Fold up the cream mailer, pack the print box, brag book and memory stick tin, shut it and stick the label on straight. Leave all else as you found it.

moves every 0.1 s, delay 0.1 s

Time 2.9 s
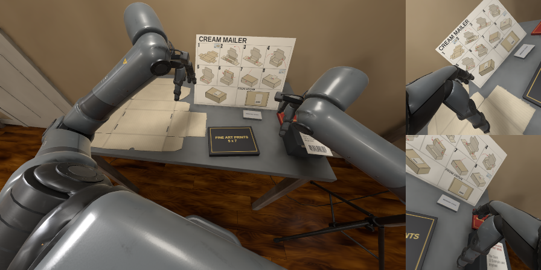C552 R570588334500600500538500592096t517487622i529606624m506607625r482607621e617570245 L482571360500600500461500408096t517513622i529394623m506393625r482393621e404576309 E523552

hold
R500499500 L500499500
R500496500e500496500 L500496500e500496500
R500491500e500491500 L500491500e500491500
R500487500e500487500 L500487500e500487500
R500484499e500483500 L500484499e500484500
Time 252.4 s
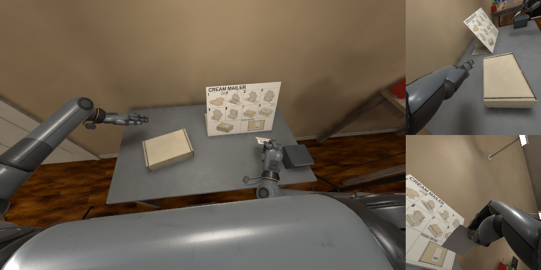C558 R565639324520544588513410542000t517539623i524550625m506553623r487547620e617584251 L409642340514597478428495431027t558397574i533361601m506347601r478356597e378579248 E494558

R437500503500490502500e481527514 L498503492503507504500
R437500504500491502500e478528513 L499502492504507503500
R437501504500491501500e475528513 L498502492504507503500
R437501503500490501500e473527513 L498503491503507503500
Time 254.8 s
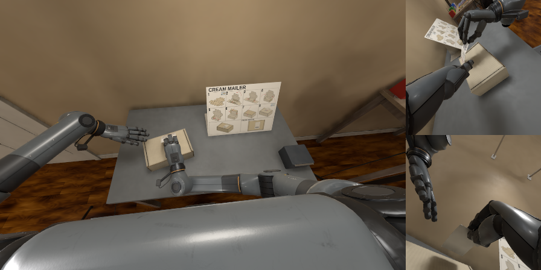C558 R457642330470543585495410544000t517539623i524550625m506553623r487547620e557616274 L406648328489599498408489464025t558397574i533363604m506347601r478356597e375575238 E494558

R500518505500497499500 L510510504
R500517502500498500500 L509510503
R501516497500499500500 L507510503
R502515494 L506509502
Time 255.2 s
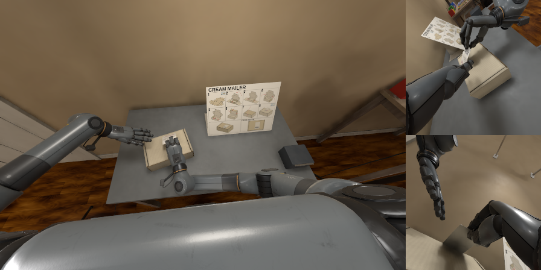C558 R456650330467543584493410544000t517539623i524550625m506553623r487547620e555616274 L410652329488599498408488464027t558397574i533360600m506347601r478356597e376578240 E494558

R503513493 L506509501
R503511495 L505508502i500501500
R502510496 L504508502i500497496
R501508497 L503507501
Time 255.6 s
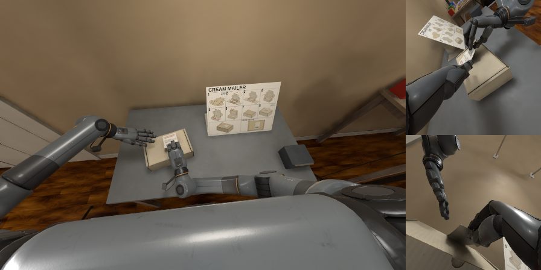C558 R457655328467543584493410544000t517539623i524550625m506553623r487547620e554616272 L412656330488599498408488464026t558397574i533362602m506347601r478356597e378581241 E494558

R501504498
hold
Li500501500
Li500497496
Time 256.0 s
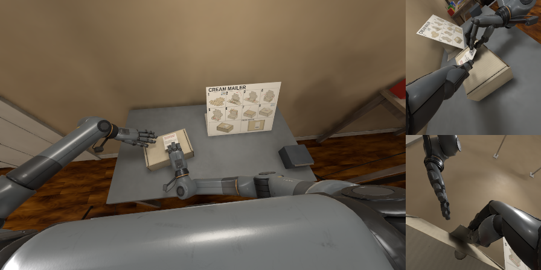C558 R458656328467543584493410544000t517539623i524550625m506553623r487547620e553617272 L412657330488599498408488464027t558397574i533361601m506347601r478356597e378581241 E494558

R500500499 L503501502
R499500498 L511503505
R499500497 L518505508
R499500496500499500500 L520505509i500501500
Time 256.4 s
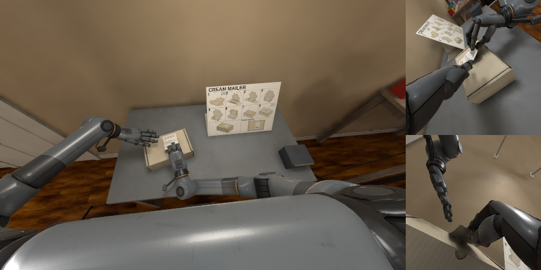C558 R458656327467543584493410544000t517539623i524550625m506553623r487547620e553617271 L417658332488599498408488464027t558397574i533360600m506347601r478356597e380584244 E494558

R499500496 L519506508500501500500i500497496
L515509506
L510512504
L505514502500500500500
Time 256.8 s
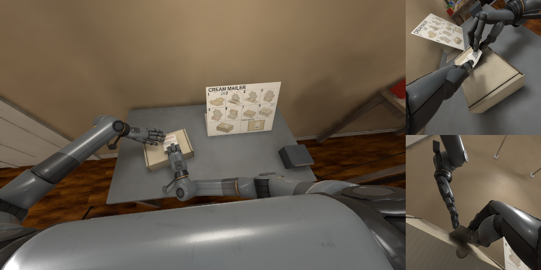C558 R457656326467543584493410544000t517539623i524550625m506553623r487547620e553617271 L423662335488599498407488465027t558397574i533360600m506347601r478356597e382587247 E494558

L501514501
L501515499i500501500
L500513499i500497496
L500510499i500498497
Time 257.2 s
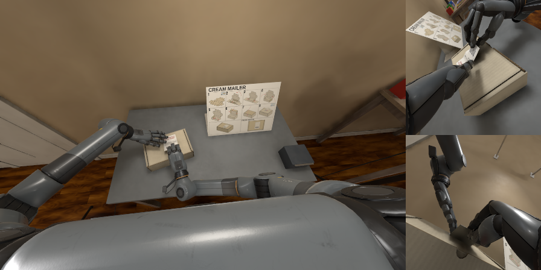C558 R457656326467543584493410544000t517539623i524550625m506553623r487547620e553617271 L424667336490599499407490465028t558397574i533360600m506344598r478356597e384590248 E494558

Lm500503504
L500506499i500498497m500504505
Li500498497m500505506
Rt501505499i500496499m500497499 Li500498496m500506507
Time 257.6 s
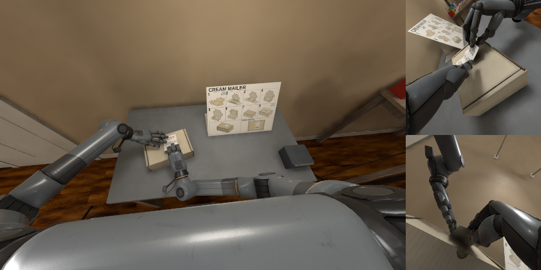C558 R457656326467543584493410544000t517539623i524550625m506553623r487547620e553617271 L424667336491600500407492465029t558397574i533359598m506344597r478356597e384590248 E494558

Rt500501500i500499500m500499500 Li500498496
Rt500499500i500501500m500501500r500501500 Li500498496m500507508
Rt500499500i500504501m500502500r500502500 Li500498495
Rt500498500i500503500m500503500r500503500 Lm500507509
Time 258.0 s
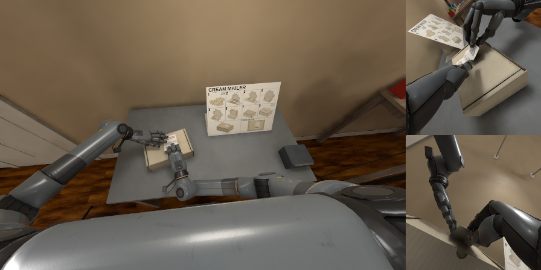C558 R457656326467543584493410544000t517537623i524551625m506554623r487547620e553617271 L424667336491600500407492465030t558397574i533357597m506344598r478356597e384590248 E494558

Rt500497500i500503500m500503500r500503500 Li500497494m500508509
Rt500491500i501512501m500508501r499511501 Li500499500m500509510
Rt500490500i501511500m500508501r499515501 Li500500502
Rt500490500 Li500502504m500509510
